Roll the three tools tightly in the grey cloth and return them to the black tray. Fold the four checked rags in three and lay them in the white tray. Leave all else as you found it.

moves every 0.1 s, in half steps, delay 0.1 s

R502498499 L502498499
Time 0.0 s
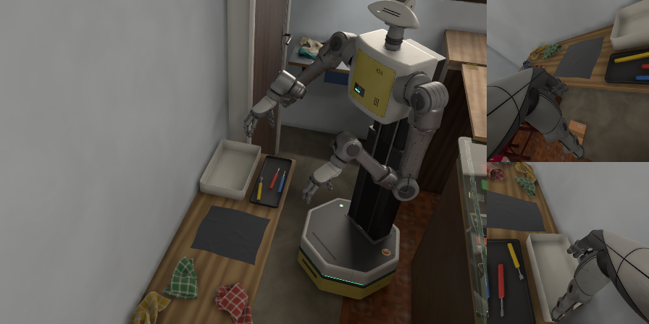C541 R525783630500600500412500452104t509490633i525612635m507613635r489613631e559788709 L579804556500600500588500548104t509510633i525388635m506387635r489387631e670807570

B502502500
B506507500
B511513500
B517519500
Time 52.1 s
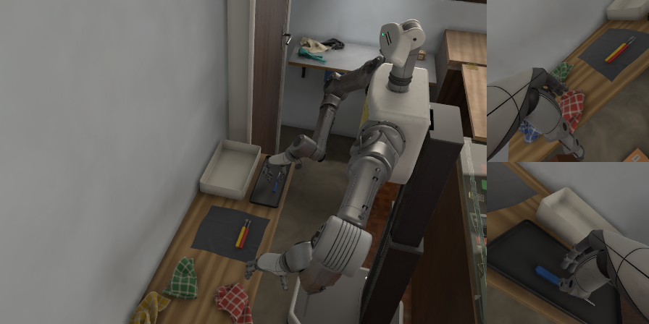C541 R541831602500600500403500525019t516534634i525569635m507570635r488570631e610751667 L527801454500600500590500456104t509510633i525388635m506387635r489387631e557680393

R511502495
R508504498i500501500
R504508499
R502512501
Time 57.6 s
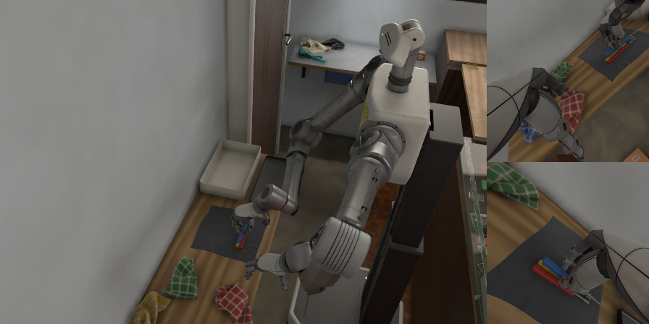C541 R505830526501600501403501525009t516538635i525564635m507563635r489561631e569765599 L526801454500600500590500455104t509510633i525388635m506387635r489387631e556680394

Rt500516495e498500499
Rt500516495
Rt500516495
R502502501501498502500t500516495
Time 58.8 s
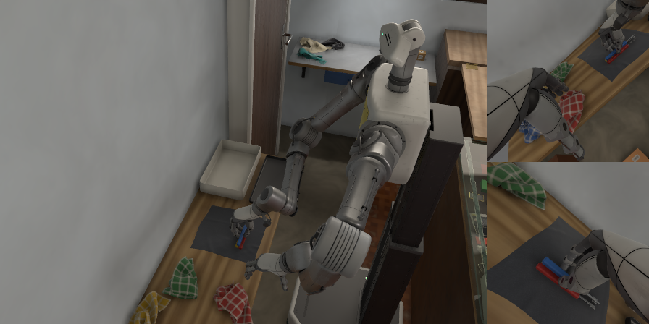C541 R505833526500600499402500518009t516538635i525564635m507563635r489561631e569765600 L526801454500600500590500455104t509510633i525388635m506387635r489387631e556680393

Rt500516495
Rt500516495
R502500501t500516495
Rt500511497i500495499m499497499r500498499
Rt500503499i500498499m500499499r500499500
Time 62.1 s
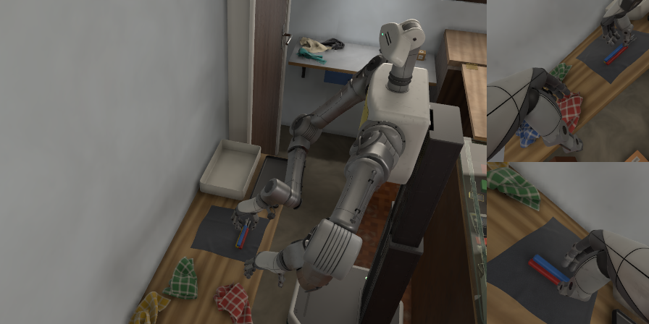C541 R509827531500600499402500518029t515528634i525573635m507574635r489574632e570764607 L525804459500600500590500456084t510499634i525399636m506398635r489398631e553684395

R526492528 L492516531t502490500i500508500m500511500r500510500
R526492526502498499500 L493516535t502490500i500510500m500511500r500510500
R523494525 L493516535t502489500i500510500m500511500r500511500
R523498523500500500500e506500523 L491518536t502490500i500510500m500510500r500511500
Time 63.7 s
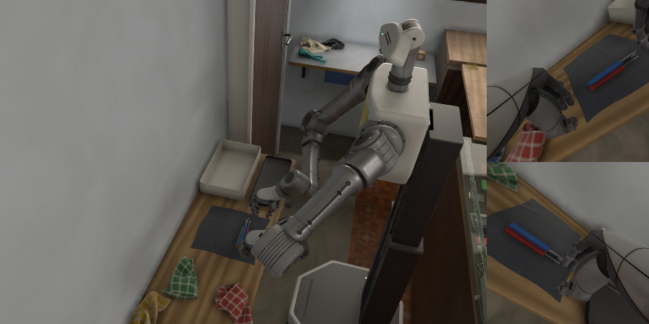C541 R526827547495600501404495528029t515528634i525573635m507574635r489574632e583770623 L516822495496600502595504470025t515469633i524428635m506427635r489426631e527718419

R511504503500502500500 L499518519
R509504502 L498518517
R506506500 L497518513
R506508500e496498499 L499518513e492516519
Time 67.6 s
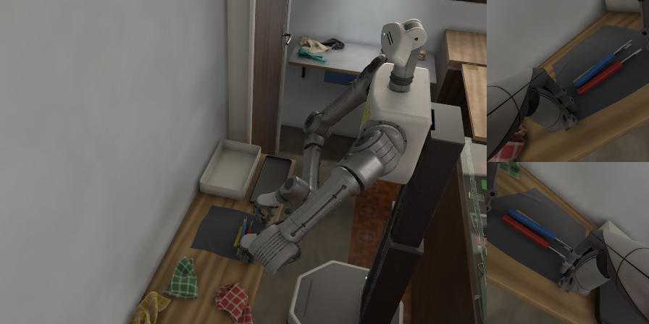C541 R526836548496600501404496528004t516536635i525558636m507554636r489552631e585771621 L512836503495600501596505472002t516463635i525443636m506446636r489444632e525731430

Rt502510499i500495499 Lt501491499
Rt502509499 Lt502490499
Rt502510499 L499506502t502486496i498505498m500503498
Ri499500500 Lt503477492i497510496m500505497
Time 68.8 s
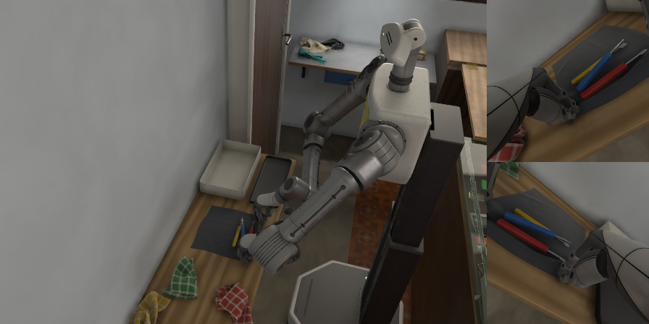C541 R525836548495600501404495528000t517544635i526551635m508550635r489551631e585771621 L511837503495600501596505472000t518453635i528449635m506453634r489448632e525731430

Rt503525490 Lt502479491
Rt503525490 Lt502479491
Rt503525490 Lt502479491i495515494
Rt503525490 Lt502479491
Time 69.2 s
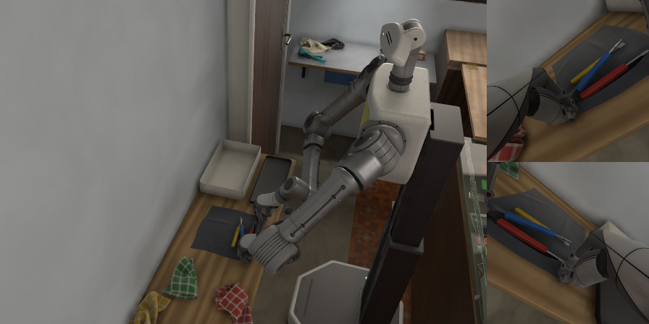C541 R525836548495600501404495528000t517544635i526551635m508550635r489551631e585771621 L511837503495600501596505472000t518452634i526446636m506453633r489448632e525731430

Rt503525490 Lt502479491
Rt503525490 Lt502479491i493512495
Rt503525490 Lt502479491
Rt503525490 Lt502479491
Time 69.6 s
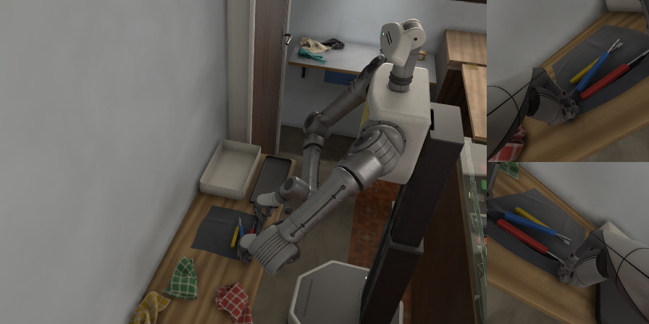C541 R525836548495600501404495528000t517544635i526551635m508550635r489551631e585771621 L511837503495600501596505472000t518452634i527447635m506453633r489448632e525731430

Rt503525490 Lt502479491i497517493
Rt503525490 Lt502479491
Rt503525490 Lt502478491
Rt503525490 Lt502478490
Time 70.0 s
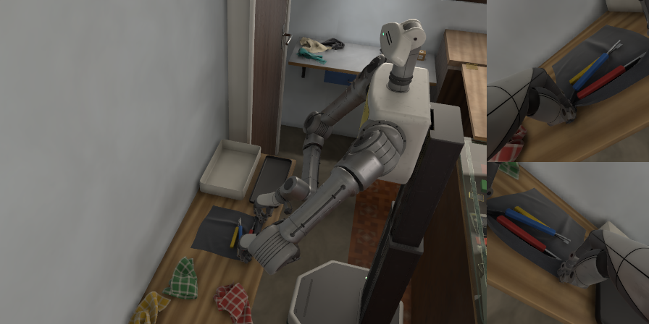C541 R525836548495600501404495528000t517544635i526551635m508550635r489551631e585771621 L511837503495600501596506472000t518453635i519443636m506454633r489448632e525731430

Rt503525490 Lt502478490
Rt503525490 Lt502477490
Rt503525490 Lt502477490
Rt503525490 Lt502477490
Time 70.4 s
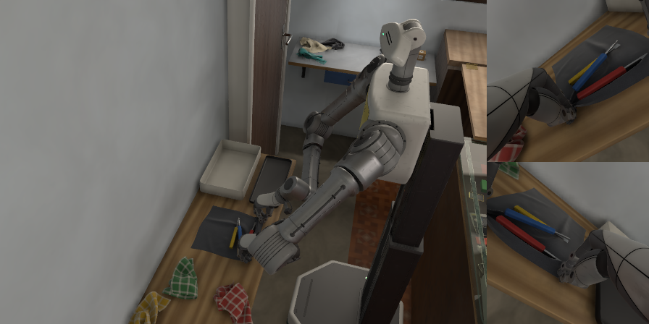C541 R525836548495600501404495528000t517544635i526551635m508550635r489551631e585771621 L511837503495600501596506472000t518453634i519444636m506454633r489448632e525731430

Rt503525490 Lt502478490
Rt503525490 Lt502478490
Rt503525490 Lt502478490
Rt503525490 Lt502477491
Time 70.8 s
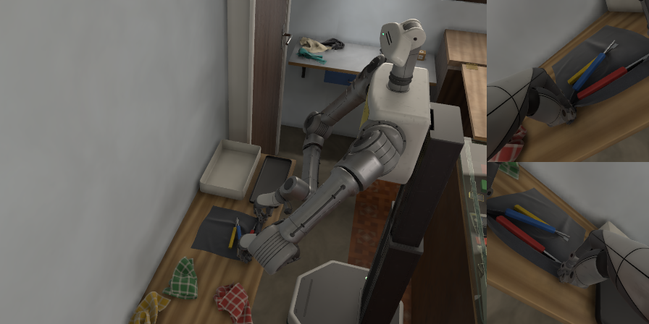C541 R525836548495600501404495528000t517544635i526551635m508550635r489551631e585771621 L511837503495600501596506472000t518453634i519444636m506454633r489448632e525731430

Rt503525490 Lt502477491
Rt503525490 Lt502477491
Rt503525490 Lt502477490
Rt503525490 Lt502477490
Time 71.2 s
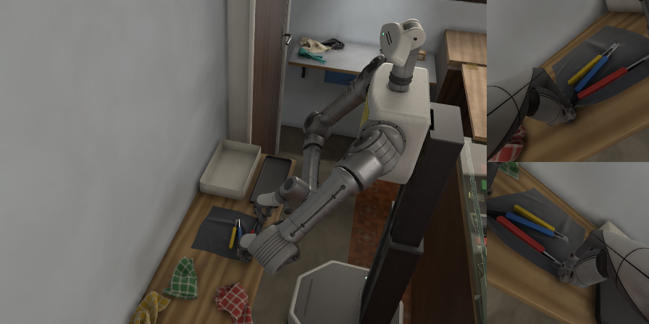C541 R525836548495600501404495528000t517544635i526551635m508550635r489551631e585771621 L511837503495600501596506472000t518453635i519444636m506454633r489448632e525731430

Rt503525490 Lt502477490
R501504504t503525490 L504500499t502478490
R501500504t503525490e494496502 L504496499t502478490
R503494503t503524490e492494502 L506490498t503477490
R503486503t503524490 L506484500t503477490
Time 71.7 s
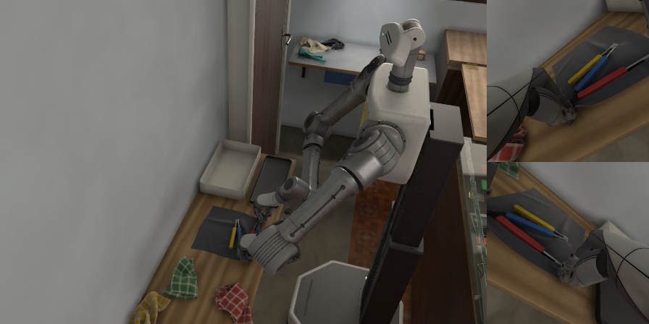C541 R525836548495600501404495528000t518545635i526551635m508550636r489551631e585771622 L511837503495600501596505472000t518454635i519444636m506455632r489448632e525731429

R504482501t503524490 L506482500t503477490
R506482500t503524490 L506484500t503477490
R506486500t503524490 L506486500t503477490e494490500
R504490499t503524490 L504488499t503477490
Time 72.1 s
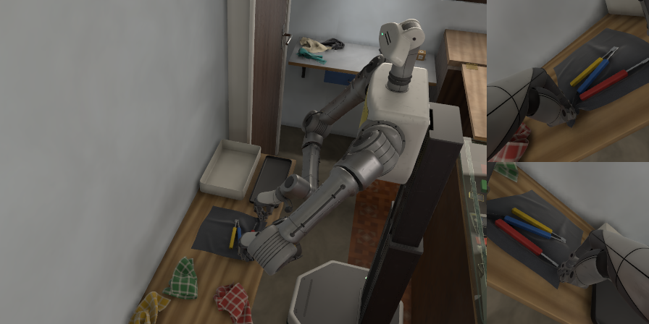C541 R526833549495600502404495528000t518545635i526551635m508550636r489551631e584770623 L512833503495600501596505472000t518454635i519444636m506455632r489448632e525729428

Rt503524490 Lt503477490
Rt503524490 Lt503477490
R502498501t500501500i499503501m499504500r500504500 Lt503477490
Rt500500499i499504501m498505500 Lt503477490
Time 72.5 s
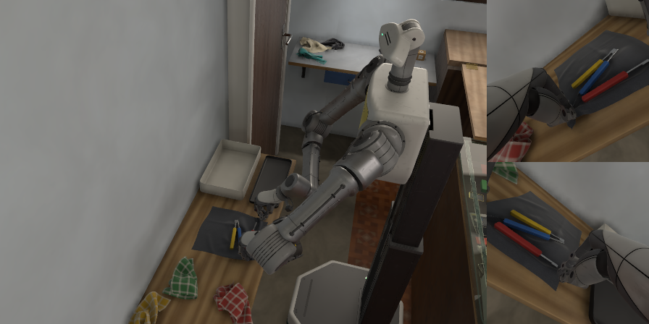C541 R526832548495600502404495528000t517544635i526552635m507551636r489552631e584770623 L512832502495600501596505472000t518454635i519444636m506455632r489448632e524728428

Lt503477490
Lt503477490
Rt501505499i500501500m500499500 Lt503477490
Rt501506498 Lt503477490
Lt503477490
Rt501504499i501502500 Lt503477490
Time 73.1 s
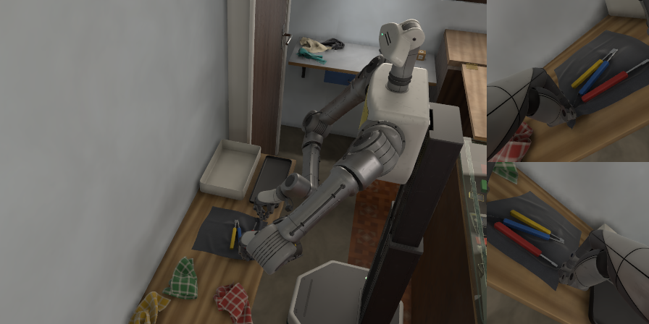C541 R526832548495600502404495528000t517543635i525553635m506554635r489555631e584770623 L512832502495600501596505472000t518454635i519444636m506455632r489448632e524728428

Rt501505499 Lt503477490
Lt503477490
Rt501503499i501503501 Lt503477490
Rm501501500 Lt503477490
Lt503477490
Rt501503499i500501500m500500499 Lt503477490
Rt501504499 Lt503477490
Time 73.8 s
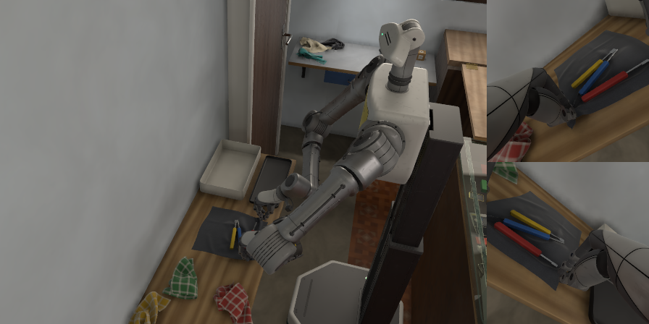C541 R526832548495600502404495528000t517543635i526554636m507555635r489555631e584770623 L512832502495600501596505472000t518454635i519444636m506455632r489448632e524728428

Lt503477490
Ri500501500 Lt503477490
Lt503477490
Lt503477490
Ri501502500 Lt503477490
Lt503477490
Rt501504498 Lt503477490
Rt501503498 Lt503477490
Rt501504498 Lt503477490
Rt501505499i500502500m500499500 Lt503477490
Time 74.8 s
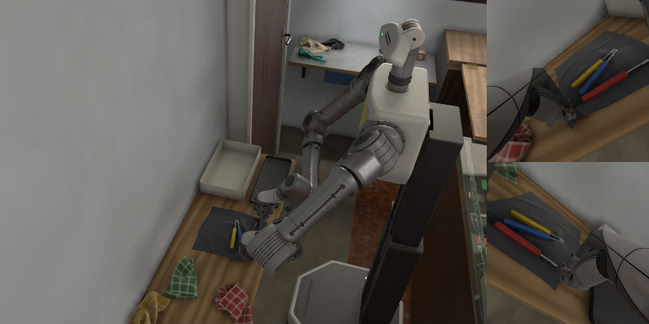C541 R526832548495600502404495528000t517543634i525553635m506554635r489555631e584770623 L512832502495600501596505472000t518454635i519444636m506455632r489448632e524728428

R502500501t501505499i500502500 L504498499506500498500t503477490
R505502503i500502500 L505500497514500496500t503477490
R507504504 L504500493519502495500t503477490
R507504504i501502500 L505502488525502493500t503477490
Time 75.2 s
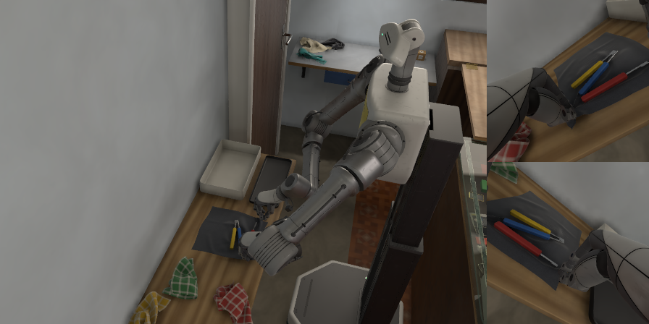C541 R526833549495600502404495528000t517543634i525553635m506554635r489555631e584771623 L513832502496600506596505472000t518454635i519444636m506455632r489448632e526728426

R507504504i501502500 L505502488529502492500t503477490e528490464
R505506505t501504498 L505502486529502492500t503477490
R506506507i501503500 L505502486529502492500t503477490
R506506507i501503500 L505504488527500493500t503477490e551514460
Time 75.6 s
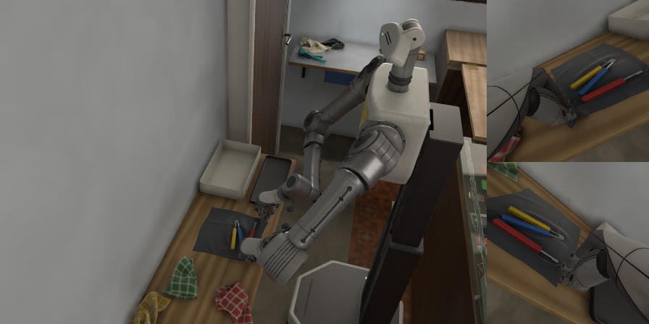C541 R527834549495600502404495528000t517543634i525553635m506554635r489555631e585771623 L514833500502597525596506472000t518454635i519444636m506455632r489448632e532726418

R505504505i501503500 L504502491521500494500t503477490e552518463
R505502503i500503500 L504500493515502496500t503477490e543516474
R505500503i500503500 L503500495510500497500t503477490
Ri501503500 Lt503477490
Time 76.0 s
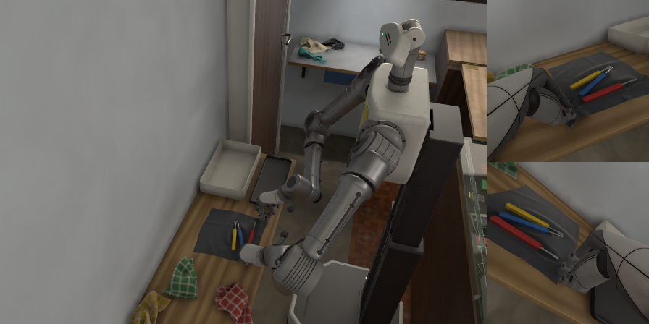C541 R528835550495600502404495528000t517543634i525553635m506554635r489555631e586771624 L514834499507591540596505472000t518454635i519444636m506455632r489448632e542729411

Ri501503500 Lt503477491
Ri501503500 Lt503477491
Ri501503500 Lt500500499i506501500m501491503r500496500
Rt501503499i501505501m500501500r500501500 Lt500500499
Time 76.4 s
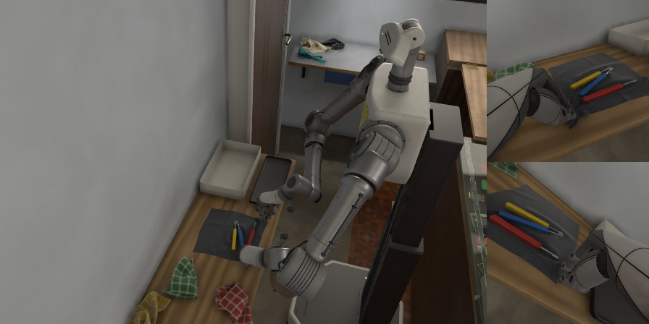C541 R528835550495600502404495528000t517543634i525553635m506554635r489555631e586771624 L514834499507591542596505472000t518454635i519444636m506455632r489448632e543729410

Rt499496500i502509501m500507501r500506501 Lm501492503r500497500
Rt498489500i501514501m500513501r500509500 Lt501490496i499509496m500497501
Rt498487500i501516500m500513500r500509499 Lt501493498i499507497m500496502
Ri500512499r500508500 Lt500498499i499504498m500495502
